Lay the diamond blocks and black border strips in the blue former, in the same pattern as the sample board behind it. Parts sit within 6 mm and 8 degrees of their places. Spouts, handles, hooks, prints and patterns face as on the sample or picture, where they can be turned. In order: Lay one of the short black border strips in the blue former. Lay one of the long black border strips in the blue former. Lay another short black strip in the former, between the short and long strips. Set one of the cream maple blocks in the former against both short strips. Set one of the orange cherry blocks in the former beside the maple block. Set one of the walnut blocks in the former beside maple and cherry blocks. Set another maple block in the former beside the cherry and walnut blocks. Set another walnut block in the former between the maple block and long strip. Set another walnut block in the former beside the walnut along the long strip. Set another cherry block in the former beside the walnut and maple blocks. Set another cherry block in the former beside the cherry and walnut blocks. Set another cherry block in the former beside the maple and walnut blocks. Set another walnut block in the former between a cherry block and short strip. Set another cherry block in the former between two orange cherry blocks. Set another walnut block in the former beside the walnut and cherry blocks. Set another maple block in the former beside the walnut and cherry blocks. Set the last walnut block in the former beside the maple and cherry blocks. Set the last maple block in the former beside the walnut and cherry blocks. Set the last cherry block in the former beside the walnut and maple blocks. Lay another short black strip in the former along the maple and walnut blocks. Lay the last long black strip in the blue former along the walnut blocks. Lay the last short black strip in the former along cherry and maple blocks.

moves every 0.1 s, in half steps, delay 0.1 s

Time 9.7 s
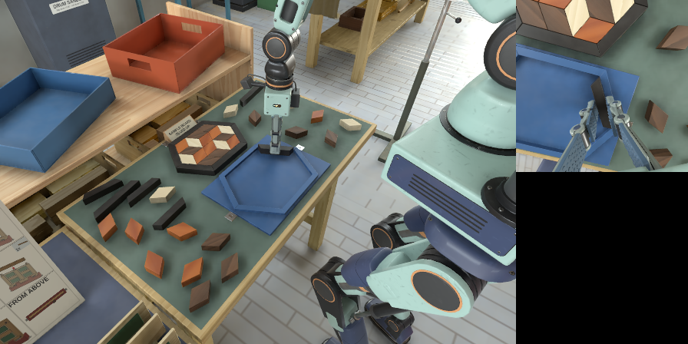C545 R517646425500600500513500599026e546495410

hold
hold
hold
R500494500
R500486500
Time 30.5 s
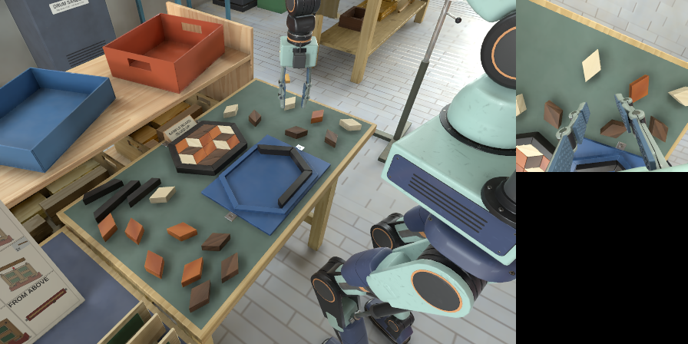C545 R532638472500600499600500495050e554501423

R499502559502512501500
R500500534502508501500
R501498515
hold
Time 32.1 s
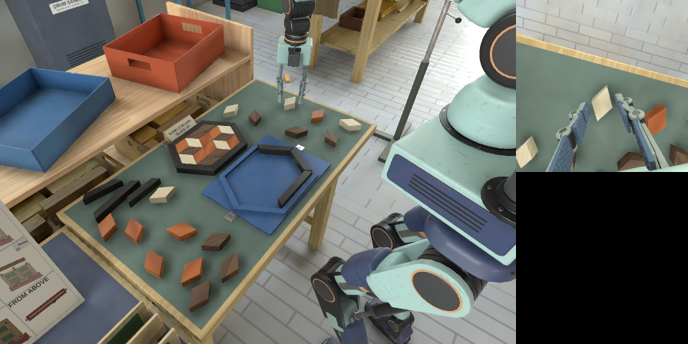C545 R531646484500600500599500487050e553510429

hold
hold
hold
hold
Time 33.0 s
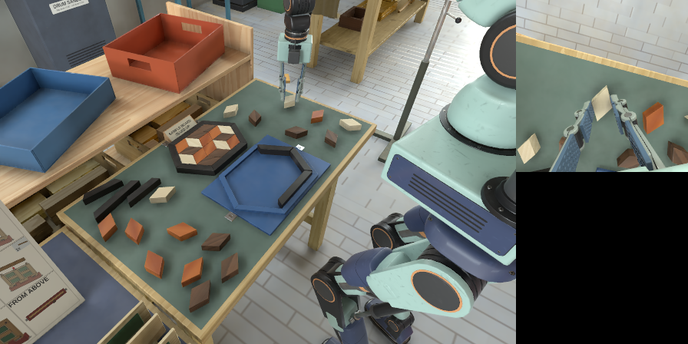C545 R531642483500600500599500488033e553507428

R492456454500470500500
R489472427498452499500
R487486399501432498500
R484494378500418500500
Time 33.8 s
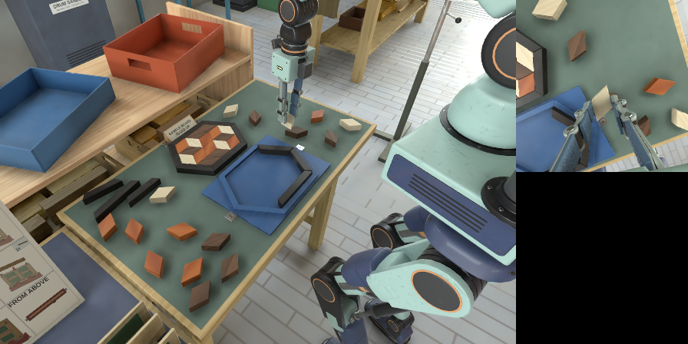C545 R525636439500600501561500579033e555487411

R485508387498424499500
R487510405498438499500
R491510433498456499500
R495506462500476500500
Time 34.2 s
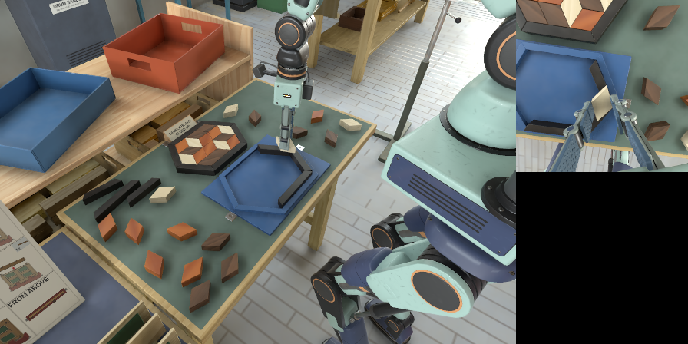C545 R523638418500600500518499598033e550486403

R498502482499488502500
hold
hold
hold
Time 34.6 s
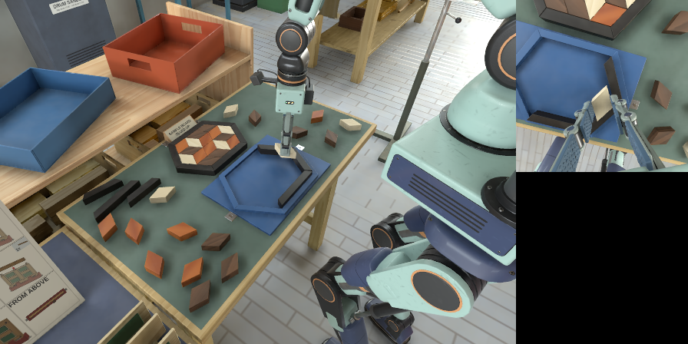C545 R522638416500600500513500599033e550485403

R501506503
R501512503
R502514501
R502514501
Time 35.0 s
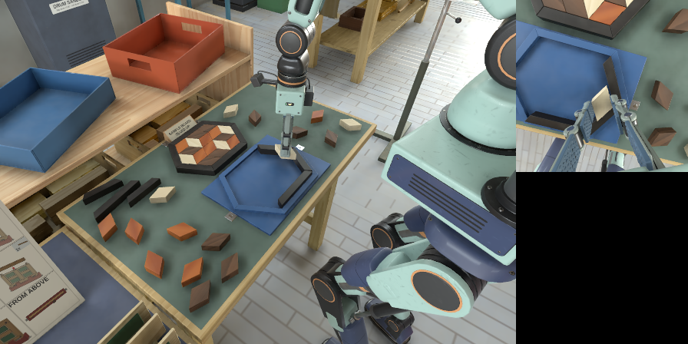C545 R523640416500600500513500599033e549487404

R501510503
R503508503
R505510504
R504514501
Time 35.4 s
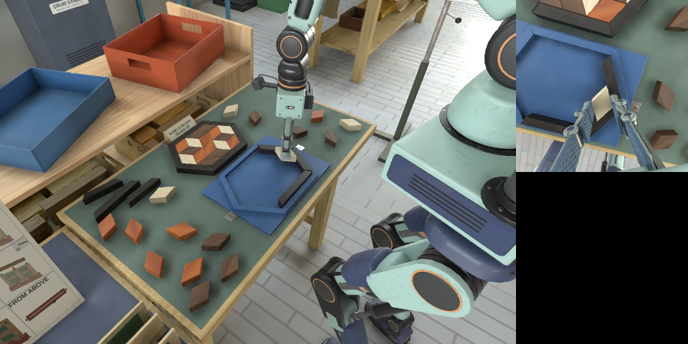C545 R523642417500600500513500599033e548489405

R500510500
R498504499500502500510
R498502499500502500507
R498502499500500500500
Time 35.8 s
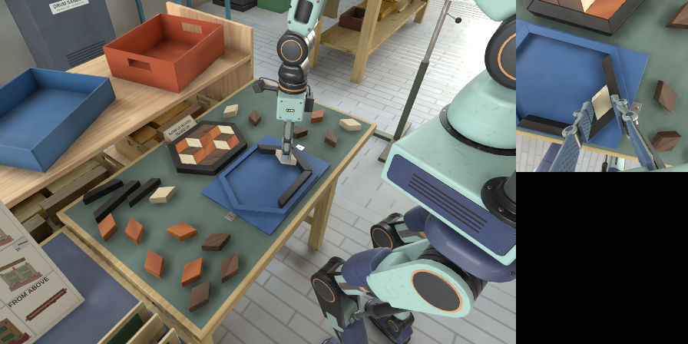C545 R523644417500600500514500599043e547490405

R500500500
hold
hold
R499496502
R502490505500498500509
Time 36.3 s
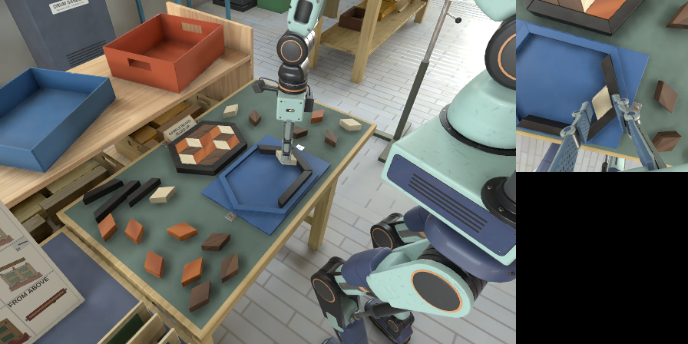C545 R523643417500600500514500599040e547490405

R511482521500494500500
R523478541500490500500
R535482565500486500500
R546488582500480500500
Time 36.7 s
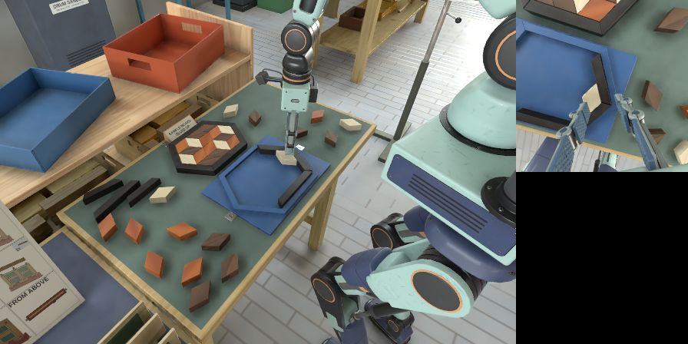C545 R528639425500600500506500600049e554487410

R556494596500476500500
R559498604500474500500
R560500608500474500500
R558500606502474501500
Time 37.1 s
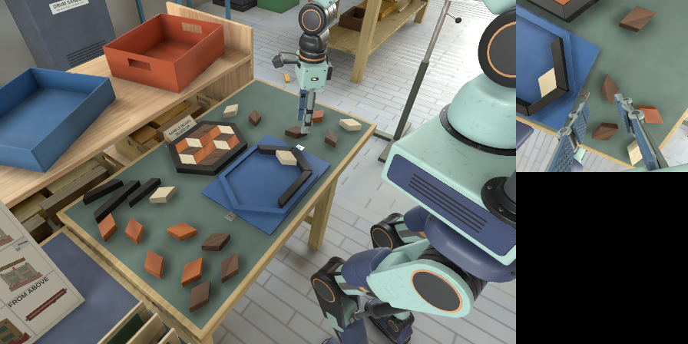C545 R540639447500600499488501599049e570489424

R554500595502476501500
R544500576502482501500
R529500554502488501500
R518500532500492500500
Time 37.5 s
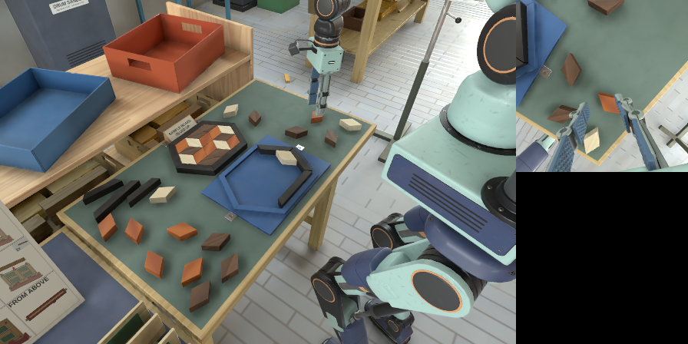C545 R550639464500600500474500597049e582493432

R508500514
hold
hold
R500500500
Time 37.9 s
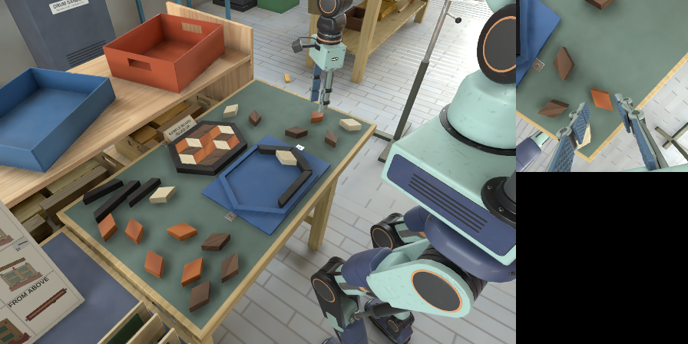C545 R551639466500600500472500596049e584494432

hold
R502506501
R504516500
R504526500
R503532499
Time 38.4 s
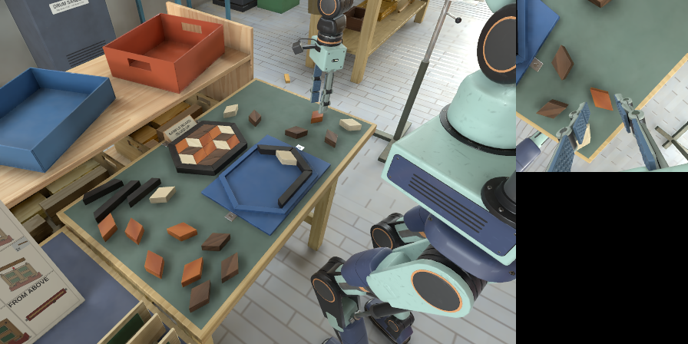C545 R552641466500600500472500596049e583496434

R501530498
R500520500
R500510500
hold
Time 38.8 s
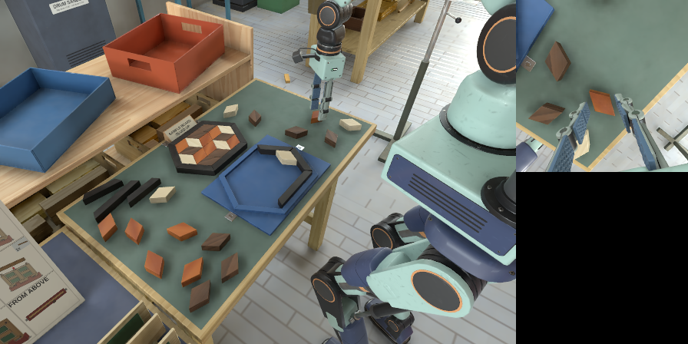C545 R552646466500600500472500596049e581499436

R500502500
hold
R500500500500498500481
hold
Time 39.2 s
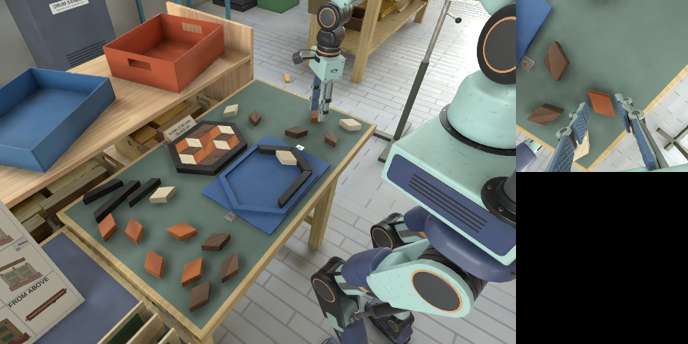C545 R552647466500600500472500596048e581499436

hold
hold
hold
hold
R500500500500500500496
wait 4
R500490500
R500478500
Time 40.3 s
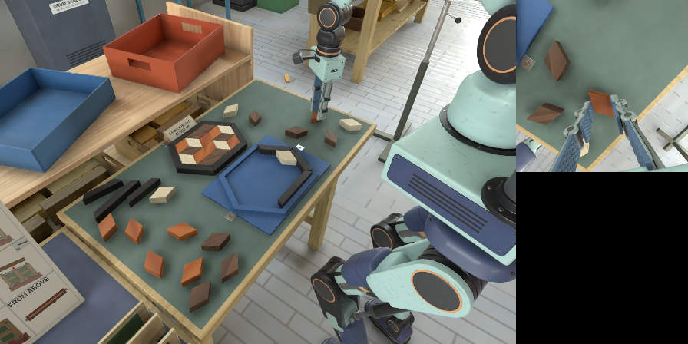C545 R552646465500600500471500596033e581499436

R497462490500498500500
R493452478500494500500
R485456456500488500500
R474470432500480500500
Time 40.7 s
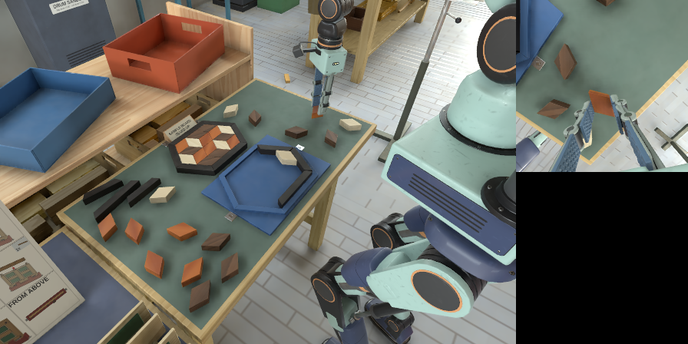C545 R551638462500600500468500595033e583491430

R463486405500474500500
R456496385498468499500
R452500377498466499500
R452500377500464500500
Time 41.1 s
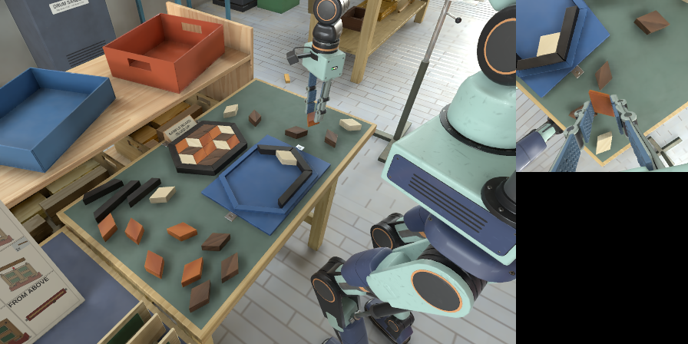C545 R543635441500600500449500586033e572485420

R452502373500464500500
R454504378498466499500
R461508393498470499500
R469512411498474499500
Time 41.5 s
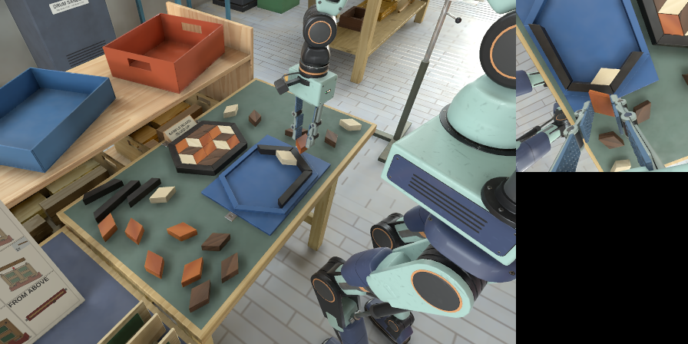C545 R532636415500600501429500570033e557482406

R477510438497482501500
R486506465497490501500
R496504483
R498502495
